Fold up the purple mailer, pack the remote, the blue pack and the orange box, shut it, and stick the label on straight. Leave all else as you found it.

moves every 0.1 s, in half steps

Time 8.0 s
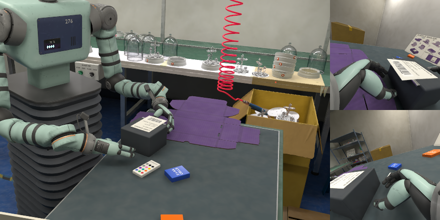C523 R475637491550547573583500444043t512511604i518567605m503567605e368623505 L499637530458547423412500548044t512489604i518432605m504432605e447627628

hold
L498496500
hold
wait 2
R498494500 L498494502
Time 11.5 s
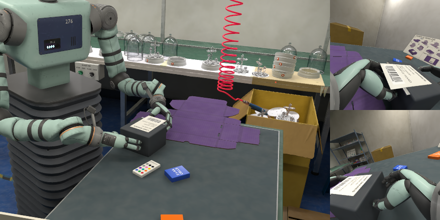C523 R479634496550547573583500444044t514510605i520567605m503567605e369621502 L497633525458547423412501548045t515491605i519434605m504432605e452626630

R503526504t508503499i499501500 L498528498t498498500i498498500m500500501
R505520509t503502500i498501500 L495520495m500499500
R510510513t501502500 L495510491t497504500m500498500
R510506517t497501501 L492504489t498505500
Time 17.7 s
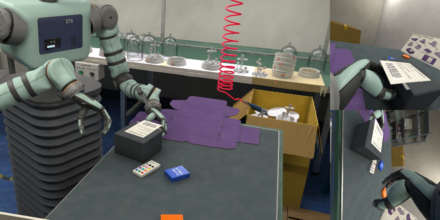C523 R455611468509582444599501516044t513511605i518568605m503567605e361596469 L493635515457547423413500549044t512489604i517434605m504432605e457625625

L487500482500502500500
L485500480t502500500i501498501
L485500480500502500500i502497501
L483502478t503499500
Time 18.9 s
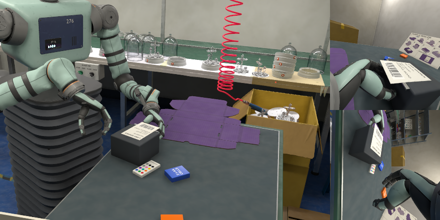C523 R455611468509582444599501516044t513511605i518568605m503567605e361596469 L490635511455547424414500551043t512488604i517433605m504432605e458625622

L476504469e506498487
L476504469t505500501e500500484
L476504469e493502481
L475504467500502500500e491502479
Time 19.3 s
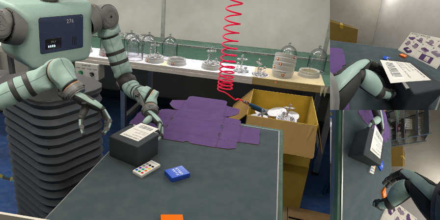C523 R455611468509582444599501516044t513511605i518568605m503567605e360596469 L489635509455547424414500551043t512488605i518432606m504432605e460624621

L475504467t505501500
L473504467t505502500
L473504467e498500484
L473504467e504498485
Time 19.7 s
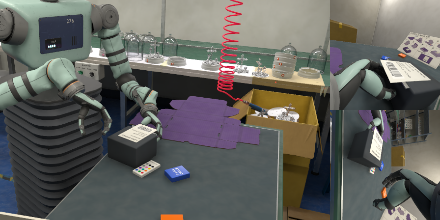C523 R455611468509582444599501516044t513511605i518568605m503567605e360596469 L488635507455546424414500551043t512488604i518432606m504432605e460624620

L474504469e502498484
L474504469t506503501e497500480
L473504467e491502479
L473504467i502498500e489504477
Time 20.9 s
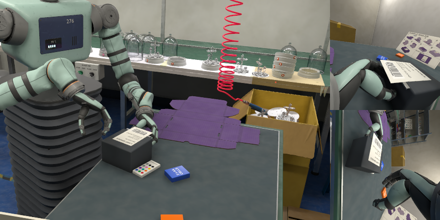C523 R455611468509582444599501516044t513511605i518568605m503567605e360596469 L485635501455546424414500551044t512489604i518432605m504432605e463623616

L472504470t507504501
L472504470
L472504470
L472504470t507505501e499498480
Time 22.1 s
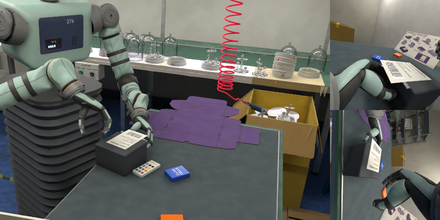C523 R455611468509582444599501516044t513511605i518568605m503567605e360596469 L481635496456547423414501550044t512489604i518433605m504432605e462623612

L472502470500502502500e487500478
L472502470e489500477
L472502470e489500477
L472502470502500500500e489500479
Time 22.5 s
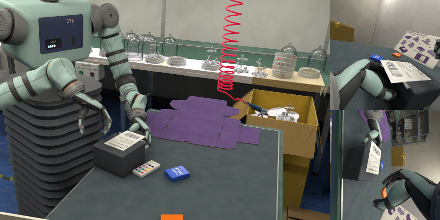C523 R455611468509582444599501516044t513511605i518568605m503567605e360596469 L479635494456546423413500550044t512489604i518433605m504432605e460623610

L472502470e489500477
L472502470t508504500
L472502472
L472502472
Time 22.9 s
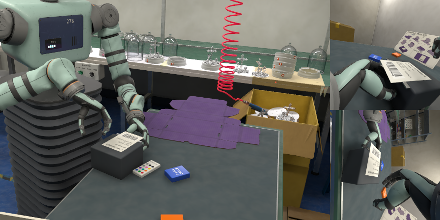C523 R455611468509582444599501516044t513511605i518568605m503567605e360596469 L478635492457547423413501549044t513489604i518432605m504432605e459623608

L472502472500500502500
L472502470
L474502469
L474502469t508504501
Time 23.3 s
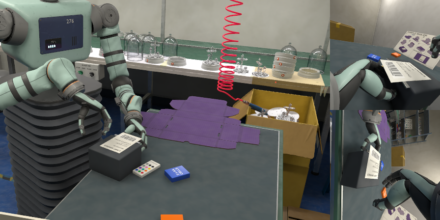C523 R455611468509582444599501516044t513511605i518568605m503567605e361596469 L477635490458546422412501548044t513489604i518432605m504432605e457623606

L472502470502500500500i502499501
L472502470
L474502469
L474502469500500502500i502499500
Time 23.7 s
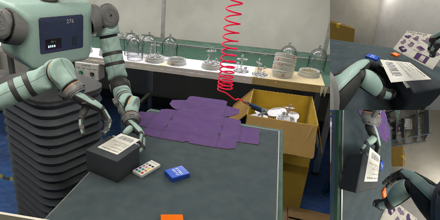C523 R455611468509582444599501516044t513511605i518568605m503567605e361596469 L475635488458547422412501547044t513489605i518432606m504432605e455624604

L474502471
L474502471500500500500i502499500
L474502471
L472502472500498500500
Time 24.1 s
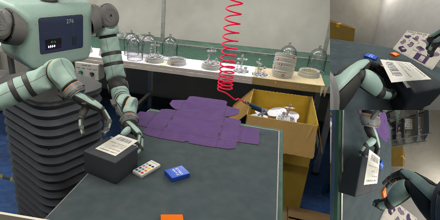C523 R455611468509582444599501516044t513511605i518568605m503567605e361596469 L474635486459547422412500547044t513489605i518432605m504432605e453624602

L474502469t507505500i501500500e489496477
L474502469e497494480
L474502471500498500500i501500501e495494480
L474502471i501500501e493494479
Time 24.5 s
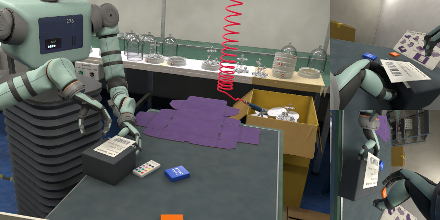C523 R455611468509582444599501516044t513511605i518568605m503567605e361596469 L472635484460546421411500545045t513490604i518432605m504432605e452623601

L474502469e493496479
L474502469502500500500i501500501e493496477
L474502469t507503501e495494478
L474502469500500502500e495492478
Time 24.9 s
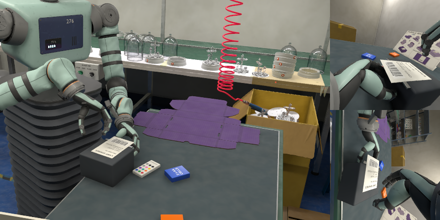C523 R455611468509582444599501516044t513511605i518568605m503567605e361596469 L471635483462547420410501543045t513490604i518433605m504432605e452623599

L474502469500498502500e495494480
Le495496480
hold
L481502478t507502500
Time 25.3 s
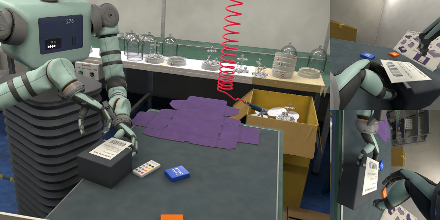C523 R455611468509582444599501516044t513511605i518568605m503567605e361597469 L470635481463546420409500542045t513490605i518433606m504432605e452623598

hold
hold
hold
Li501499500
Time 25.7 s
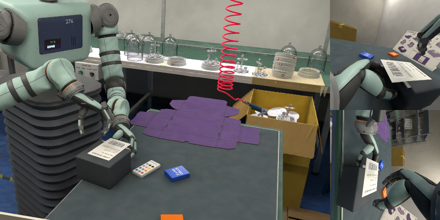C523 R454611468509582444599500516044t513511605i518568605m503567605e361597469 L469636480463546420409500542045t514490605i518433606m504432605e451622597

hold
Lt505501500i500499500
hold
Lt504501499i499499500
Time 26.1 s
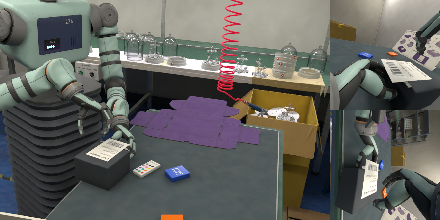C523 R454611468509582444599500516044t513511605i518568605m503567605e361597469 L468636479463546420409500542045t514490605i519433605m504432605e451622597

hold
Lt503500500i499499500
hold
Lt502499500
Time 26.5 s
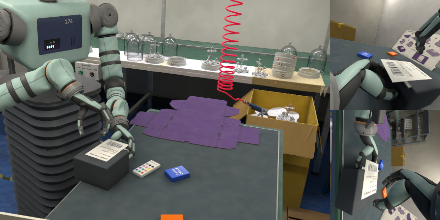C523 R454611467509582444599500516044t513511605i518568605m503567605e361597469 L468636479462547420410500543046t515490604i518432605m504432605e451622597

Lt501499500
hold
L496498499
L493498495500498500500t500498500i499500500e501496492
L493498491e503494490
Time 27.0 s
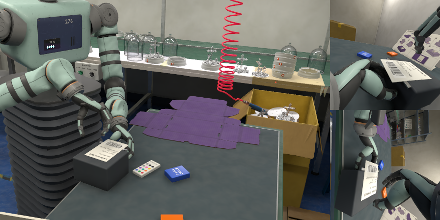C523 R454611468509582444599500516044t513511605i518568605m503567605e361596469 L467636478463547420409500542045t514490604i517432605m504432605e451622596

L490498489500498500500t500498500e500496488
L490500487500496500500e496496486
L488500486t500498501i501500500e496496486
L488500486e496496484
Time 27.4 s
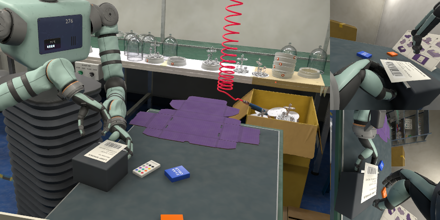C523 R455611468509582444599500516044t513511605i518568605m503567605e361596469 L467635477464546419409500541045t513489604i516431605m504432605e452621595

L488500484502496498500i502501500e494496483
L485500480e492494483
L483502478500496500500e489494481
L483502478i502502500e487494482
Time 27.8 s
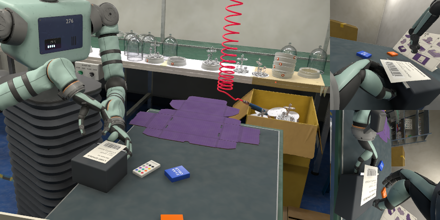C523 R455611468509582444599501516044t513511605i518568605m503567605e361596469 L466635476465547419408499539044t512488605i517431605m504432605e452621594

L483502476500496498500e485494480
L483502478e485496482
L486502486i502503500e491498491
L499500510i502504500e512504516
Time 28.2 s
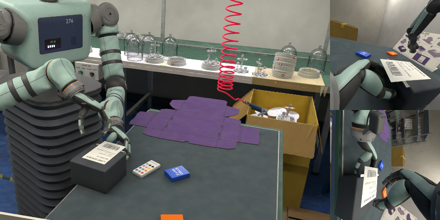C523 R454611468509582444599500516044t513511605i518568605m503567605e361596469 L465635475466547419408499539044t513488605i518431605m504432605e452620593

L514498541e528510545
L525490563t500501500i500501500e531512560
L530482571i499499500e529510563
L530478569e528506559
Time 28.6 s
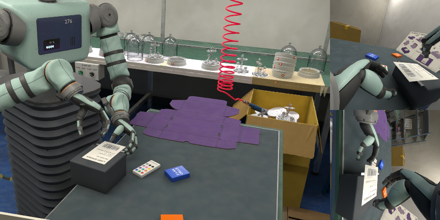C523 R454611467509582444599500516044t513511605i518568605m503567605e361597469 L470634488467547418407500538043t513488605i519433605m504432605e458623604

L524480557i499499500e525502551
L515486534e517498532
L506492513e508498513
L501496504e505500503
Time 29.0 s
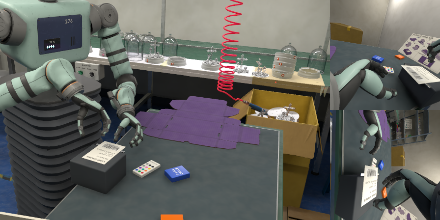C523 R454611467509582444599500516044t513511605i518568605m503567605e361596469 L473631494467547418407500538044t513489605i518433605m504432605e462623612

L500498502e502500500
Le500500498
hold
R503498510500498500500t500497500i500503500m500503500 L505498507500498498500t499503499i500497500m500498500
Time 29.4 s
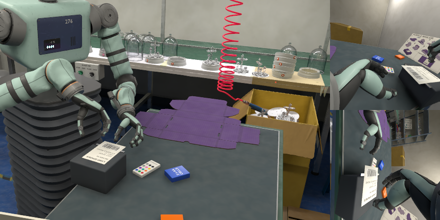C523 R454611468509582444599500516044t513511605i518568605m503567605e361597469 L474631494467547418407500538044t513489605i518433605m504432605e462623612

R520508540508494499500t500492500i500508500m500509500 L536498527507500493500t499509499i500491500m500492500e535488519
R536518574516492498500t500486500i500513500m500514500 L569498547514502488500t500514500i500486500m500487500e568474537
R547520590520490497500t500483499i500516499m500517500 L585496557516502486500t500517500i500484500m500483500e573466544
R547520592522490497500t500486498i500513498m500514500 L585498561518500483500t500514499m500485500e569462545
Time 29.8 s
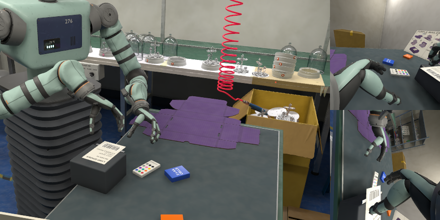C523 R463616484514588455597496522076t513495604i518584605m503584605e368601473 L489632505471558424408505538077t513505605i518415605m503417606e473618619

R545522591522488497500i500508499 L583496559518500483500i500493499
R543522589522488497500 L583498557518502485500i500497499
R543520589522490497500 L583498557518502483500
R545522589522490497500 L583498557518500483500
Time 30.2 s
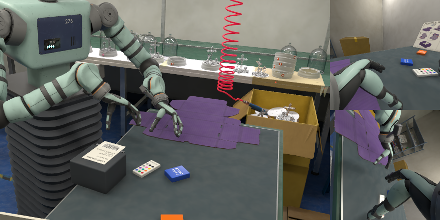C523 R473622504518594472595491529081t512490603i518589604m503589605e379606481 L508633518479571433409511540081t512510603i518412605m503410605e486609630

R544522587520488495500 L583498557518500485500e549444536
R545522589520488495500 L582498555518502485500e549440534
R544522587522490497500 L582498555518502483500e540444529
R544522587522490497500 L580496555518500483500e534448526
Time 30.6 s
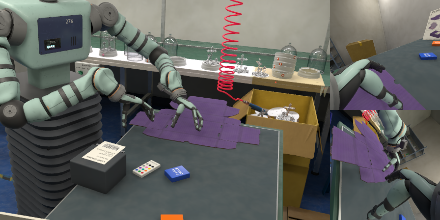C523 R484627524521597488592484535081t512490603i518589604m503589605e388610491 L527633531487582444411515543081t512510603i518412605m503410605e496596638

R545522589522488495500e541498533 L580498555518500483500
R542522587522490495500e546478510 L580498555518502483500
R542522585522490497500e550474511 L580498555518502485500
R541520577522490497500e544488528 L580500555518500485500
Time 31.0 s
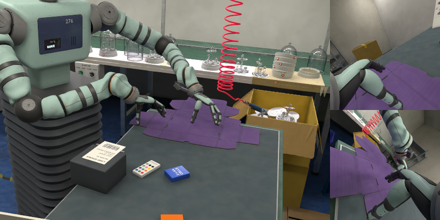C523 R494633545523597506589476539081t512490603i518589604m503589605e398607496 L546634544497590456413519546081t512510603i518412605m503410605e502585642

R525510547 L582498555518500483500
R504500514504498497500 L580496555518500483500
R496498501 L578496556518500483500
L578498554520502483500
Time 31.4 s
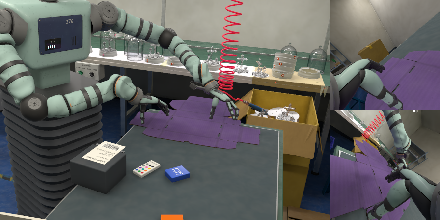C523 R496634549524597510588474540081t512490603i518589604m503589605e401607499 L565635557508595469416523550081t512510603i518412605m503410605e505577643

L580498555520502483500
L580498555518500483500
L576500552516500484500
L569500547516500486500
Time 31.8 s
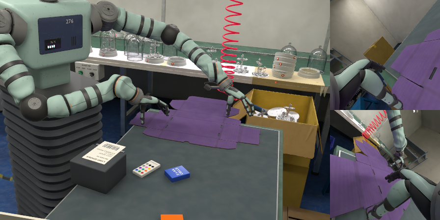C523 R496634549524597510588474540081t512490603i518589604m503589605e401607499 L583636570519596481420526554081t512510603i518412605m503410605e508571640

L543496530511500490500
L516494514
L503496506
hold
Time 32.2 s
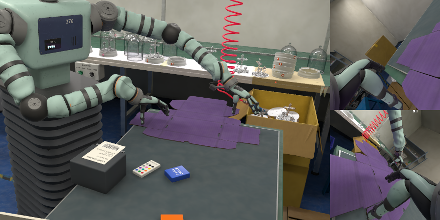C523 R496634549524596510588474540081t512490603i518589604m503589605e401607499 L588636573521596484421526555081t512510603i518412605m503410605e509569637

hold
R498496500
hold
L494496499
L492494497
hold
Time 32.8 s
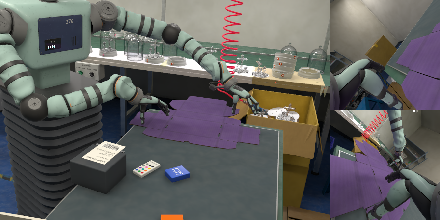C523 R496634549524597510588474540081t512490603i518589604m503589605e401607499 L588635573521596484421527555081t512510603i518412605m503410605e509570637

L494496501
hold
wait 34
R496514499502500502500 L496512499502500500500
R494528499 L495526497504500499500
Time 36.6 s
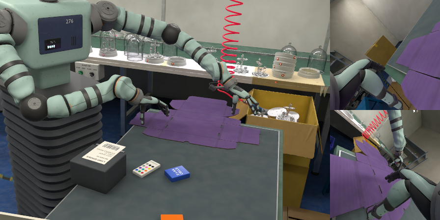C523 R496636549524597510588474539081t512490603i518589604m503589605e401607499 L587637573521597485421526555081t512510603i518412605m503410605e509570636

R496522501 L498524498
R498512500 L496514501
R498510500 L494504501
R496508501 L496498501
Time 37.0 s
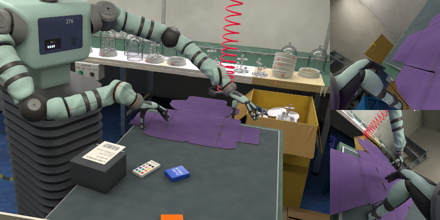C523 R496640549523597511588474539081t512489603i518589604m503589605e400608500 L587641573521597486421526555081t512510603i518412605m503410605e509573634

R496510499
Rt502500500
hold
hold
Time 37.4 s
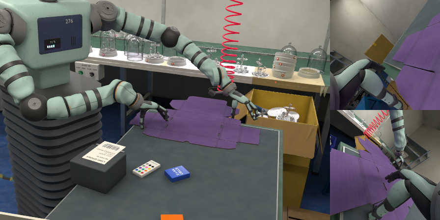C523 R496640549522597510589476540081t512490603i518589604m503589605e401608500 L587641573521597486421526555081t512510603i518412605m503410605e509573634

Rt502499500
Rt502499500 L496496499
hold
Rt503500500
hold
Rt503501500
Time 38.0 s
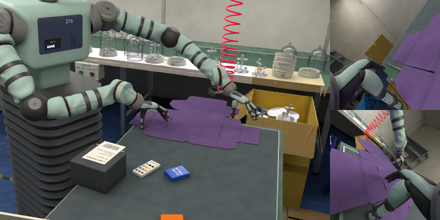C523 R496640549522597510589476540081t512490603i518589604m503589605e401608500 L587641572521597486421526555081t512510603i518412605m503410605e509573634

Rt504501500
Rt504502500
Rt504503500
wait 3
R503502504 L490496499
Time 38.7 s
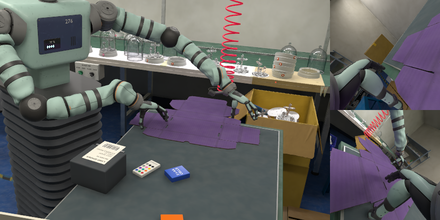C523 R495640549522597510589476540081t513491602i518589604m503589605e401608500 L587641572521597486421526555081t512510603i518412605m503410605e509573634

R505498505 L480494499500502500500
R509496507 L476494499500504500500
R508496511501498496500 L473494496500504500500
R487496526502494498500 L475492481500506500500
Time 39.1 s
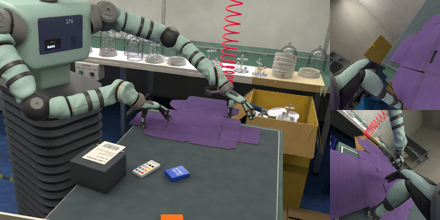C523 R497640550523597510588475540081t515493603i518589604m503589605e402607501 L583641572521597486422526557081t512510603i518412605m503410605e507574638

R465498541502492498500 L477494465500510500500
R455498551500490498500t500501500 L475492453500512500500t501501500
R453498555500488498500 L471490450500512500500t502501500e507494475
R456500563502486500500t500501500 L466492446500514500500
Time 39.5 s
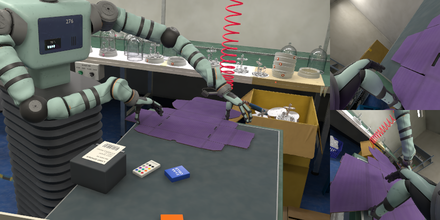C523 R489640561523597512584474547081t515493603i518589604m503589605e399611504 L579640562520597484427526563081t512510603i518412605m503410605e508573635

R459502566502486500500 L464494444500514500500
R461504568500488500500t500501500 L460494443500516500500t503502500
R465502567500488500500t499499501 L453494436498516500500t511500502
R471500565502488500500t499498501 L451496438498514500500t509499501
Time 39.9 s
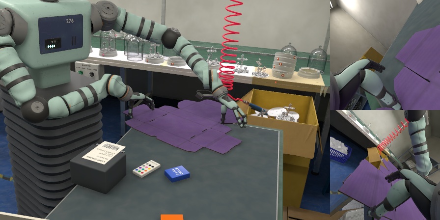C523 R481641576521597514579474555081t515493603i518589604m503589605e397614509 L571640550518597482435526572081t510511603i518412605m503410605e509574630

R477498564502488500500t498499500 L450498442500514500500t507500501
R484498561500488500500t499501500e528488514 L450498448500516500500
R490498558500490500500e541476502 L451498452498514500500t504501500
R493496549500492500500t499503501e541474502 L454498456498512500500
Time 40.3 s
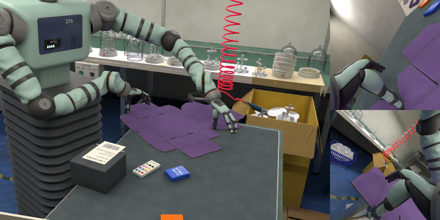C523 R477641590520597516575474561081t514491603i518589604m503589605e402612513 L560640538516597479444526579081t514510603i518412605m503410605e509576626

R496492541500494500500t499504501e537472503 L457494464500512500500t503501500
R497474523e535468493 L471474478t503501500
R497456506t499503500e534464481 L489454493
R496464501t499498500e526470480 L496464501t498500500
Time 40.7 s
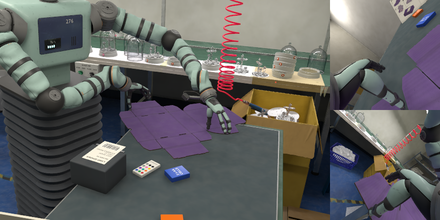C523 R477636595519597517573474563081t513495604i518589604m503589605e410605512 L555635532515597479448526582081t517511603i518412605m503410605e510574625

R498482500t499495500e516480488 L498482502t497499500
R498492500t500495500e509490493 L498492500t497499500
Lt498500500
Rt500499500
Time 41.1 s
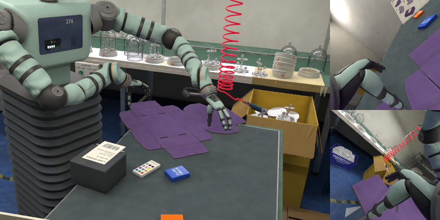C523 R477634595519597517573474563081t513490603i518589604m503589605e412603511 L555633533514597479448526582081t513511603i518412605m503410605e510573626

hold
hold
hold
R496498499
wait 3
B498502504
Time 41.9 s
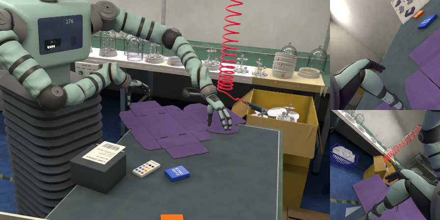C523 R476634595519597517573474563081t513490603i518589604m503589605e412603510 L555633533514597479448526582081t513511603i518412605m503410605e510573626

B494507515
L497496505 B488514531
B481520546
B476525557
